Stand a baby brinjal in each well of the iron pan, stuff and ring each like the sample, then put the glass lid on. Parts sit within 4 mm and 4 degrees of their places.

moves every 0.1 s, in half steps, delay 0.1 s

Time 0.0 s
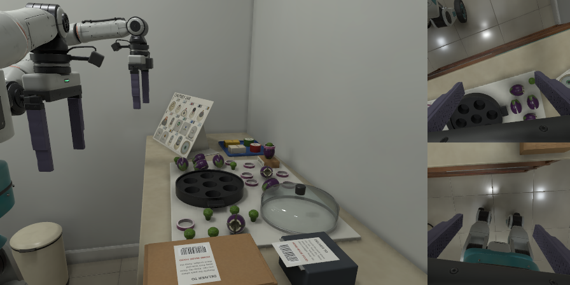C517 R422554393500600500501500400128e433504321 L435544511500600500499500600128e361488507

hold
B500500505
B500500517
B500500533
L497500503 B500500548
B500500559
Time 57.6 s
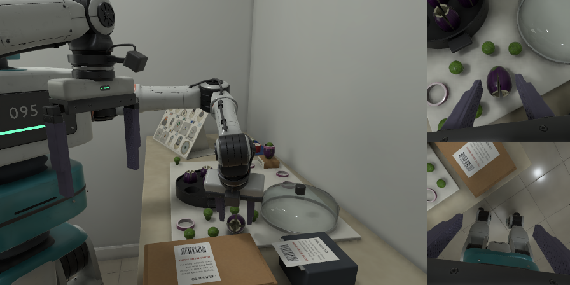C517 R453554367500600500448500414128e424504300 L517604416510587549598500480060e502527455

L500516500
L500508500500500500497
hold
L500502500500500500497
hold
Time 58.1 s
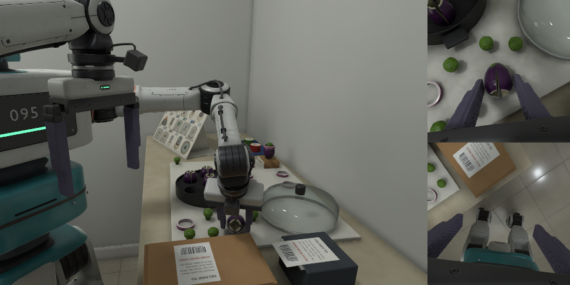C517 R453554367500600500449500414128e424505300 L517608416510587549598500480051e502528454

L500500500500500500497
hold
L500500500500500500497
hold
L500500500500500500497
L500500500500500500497
L500496500500500500497
L500484500500500500497
L498466501498502501497
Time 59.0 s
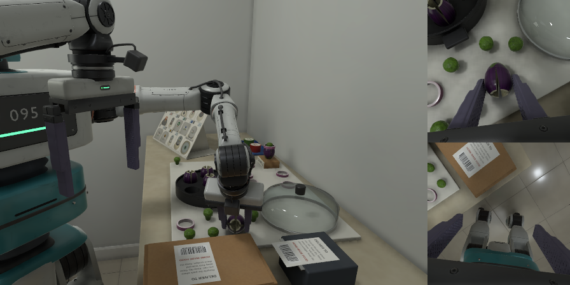C517 R453554367500600500449500414128e424505300 L517607416510587549598500480048e502528454

L492442507494508511497e493464525
L486426517488518526497e485450544
L472426535482528540497
L459438551477536547497
L454458563472540548497
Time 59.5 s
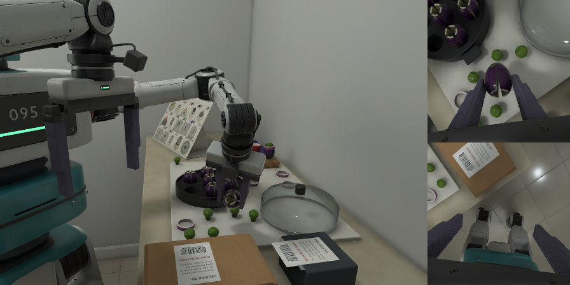C517 R453554367500600500448500414128e424504300 L512589423494593536589522459048e496520471

L450474570468540546497
L447484573466540546497
L445492574463542543497
L445500574460542540497
L446502576459542538497
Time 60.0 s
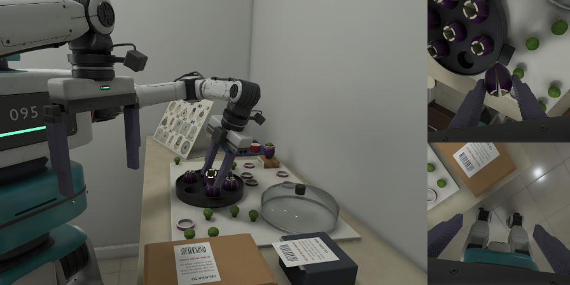C517 R453554367500600500449500414128e424505300 L499585441467593514557531424048e483526493

L448504577456540535497
L449508573454536532497
L454520566458530525497
L463530555466524519497
L478534535479516510497
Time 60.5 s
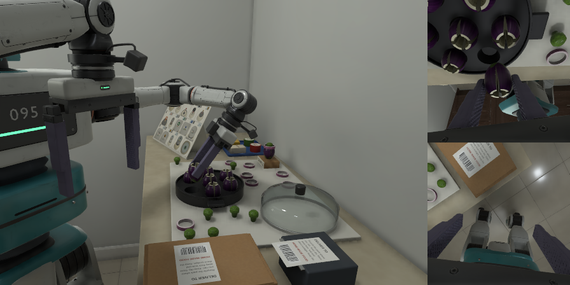C517 R453554367500600500449500414128e424504300 L485588461442581492521506402048e464532509

L489532518493508504497
L497520505498502501497
L500506500500500500497
L500500500502500499497
L500498500502500499497
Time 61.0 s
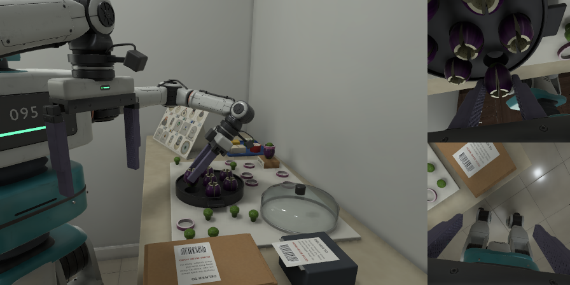C517 R453554367500600500449500414128e424504300 L483594464439579490516500401048e461533511

L500500500500500500497
L502510499500500500497
L500522500500500500497
L501528502500500500497
L501530502500500500497
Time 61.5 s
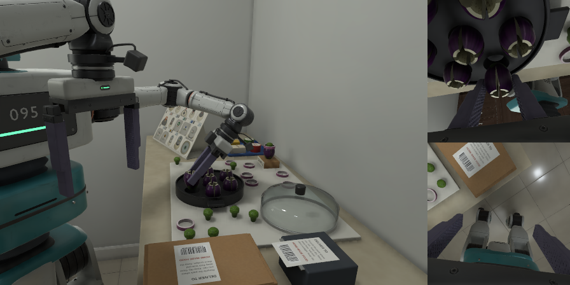C517 R453554367500600500449500414128e424504300 L483598464439579490516500401048e461533511

L500526500500500500497
L500520500500500500508
L500514500
L500508500
hold
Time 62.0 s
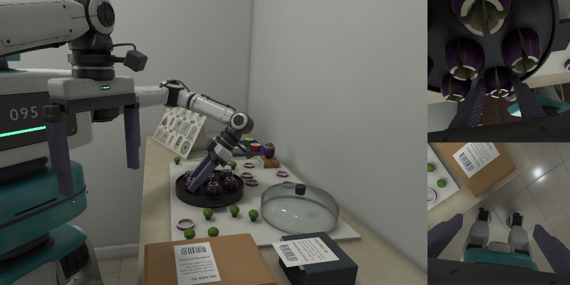C517 R453554367500600500449500414128e424504300 L483603464439579490516500401051e462533510

hold
hold
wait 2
L500486500
L502472499500500500483
L506458495500500497500e496506501
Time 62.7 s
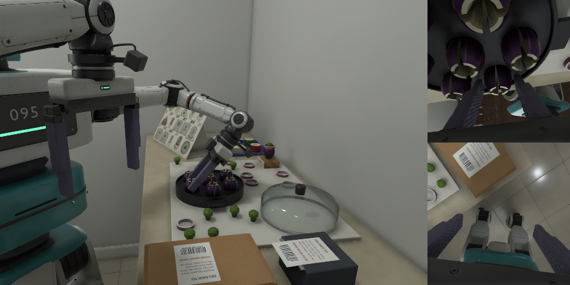C517 R453554367500600500449500414128e424504300 L483600464439579490516500401056e462533511

L514452488502500493500e502504499
L536460471503500482500e512498492
L560474453505500469500e525494486
L574490442507500459500
L581502435508500454500
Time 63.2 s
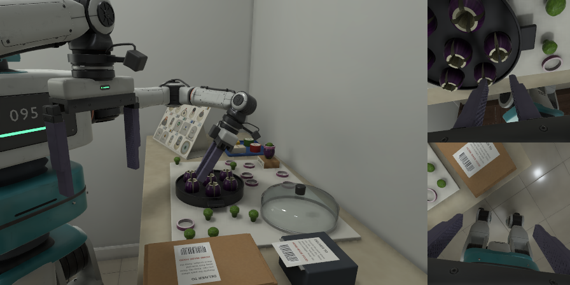C517 R453554367500600500449500414128e424505300 L495591455458591494516500401039e466532508

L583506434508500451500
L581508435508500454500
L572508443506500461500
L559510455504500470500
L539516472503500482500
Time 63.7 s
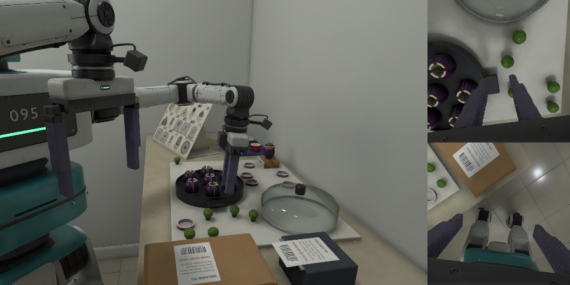C517 R453554367500600500449500414128e424505300 L514593439494600499516501401039e474530502

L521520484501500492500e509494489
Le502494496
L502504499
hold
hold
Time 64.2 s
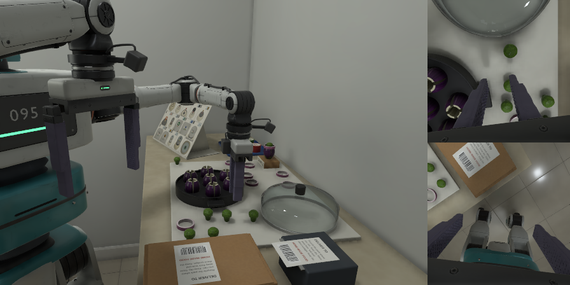C517 R453554367500600500449500414128e424505300 L518596436500600500516500401039e478529499

hold
L487500488
L471500472
L462498462
L460500460
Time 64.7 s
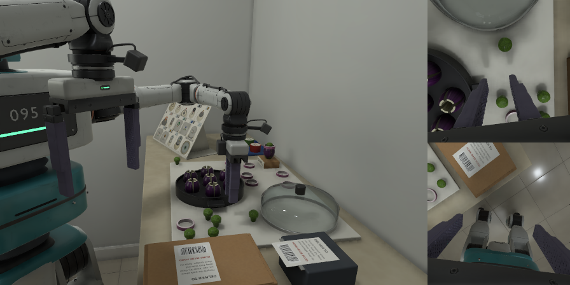C517 R453554367500600500448500414128e424505300 L513596431500600500516500401039e479529498

L468500467
L479500479
L489500491
L497500497
hold
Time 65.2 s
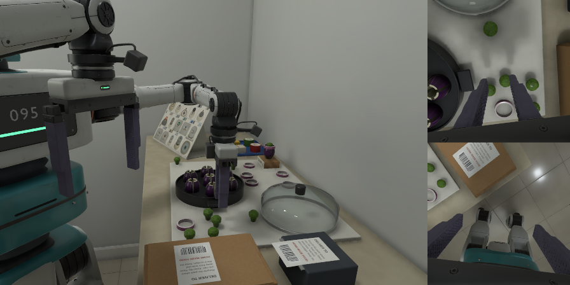C517 R453554367500600500449500414128e424505300 L508596426500600500516500401039e481528496

hold
L497500497500512500500
L495500494500526500500
L492500491500538500500
L491500489500548500500
L491500489499548498500
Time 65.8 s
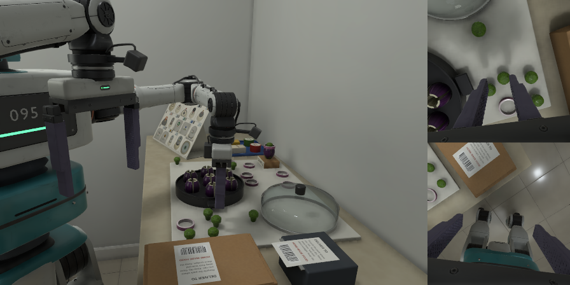C517 R453554367500600500449500414128e424505300 L506596424500600500488500401039e482528495

L492500491499542498500e502494496
L493500492500530500500e505492493
L495500494500518500500
L497500497500508500500
hold
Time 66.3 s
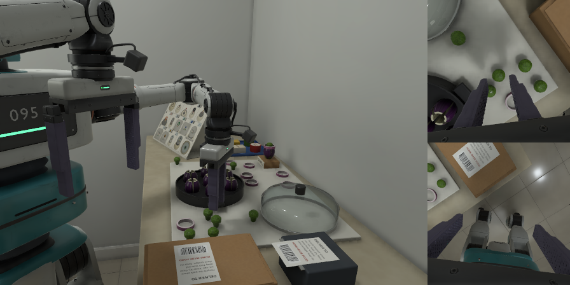C517 R453554367500600500449500414128e424505300 L504596422500600500464500407039e482527494

hold
L500514500
L500530503500500500497
L500538503
L500540500
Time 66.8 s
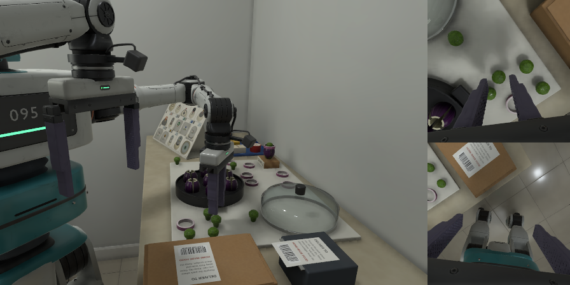C517 R453554367500600500449500414128e424505300 L504601423500600500464500407036e482529494

L500536500500498500497
L500528500
L500518500500500500497
L500508500
L500502500500500500497
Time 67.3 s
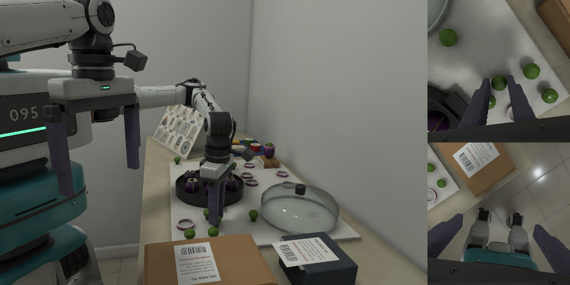C517 R453554367500600500449500414128e424505300 L504608422500600500464500407030e483530494

hold
L500500500500500500497
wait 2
L500488500
L500474500
L499456508500496500500
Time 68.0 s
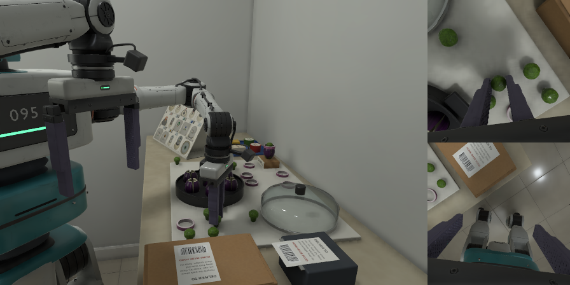C517 R453554367500600500449500414128e424505300 L504606422500600500464500407027e483530494

L498442523500492500500
L496440554500486500500
L493446580500482500500
L493462596498478501500
L493478602501478502500
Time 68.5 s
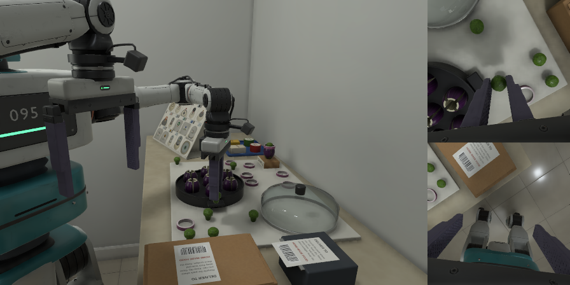C517 R453554367500600500449500414128e424505300 L504591436501600499476500403027e469531506

L493488593501482502500
L495494576501486502500e440526528
L496498554503492500500e460522518
L498498534502496499500e474512509
L500500518e488500505
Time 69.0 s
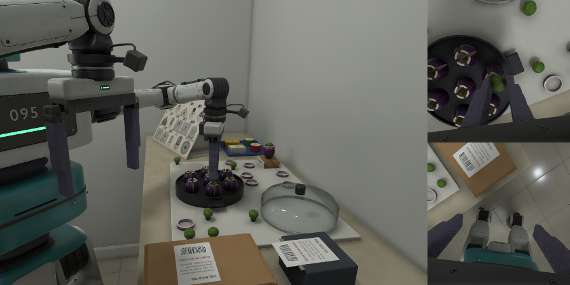C517 R453554367500600500449500414128e424505300 L502589456500600499489499401027e455536514

L500500506e497500500
L500500500501500502500e504500499
hold
hold
L500508500
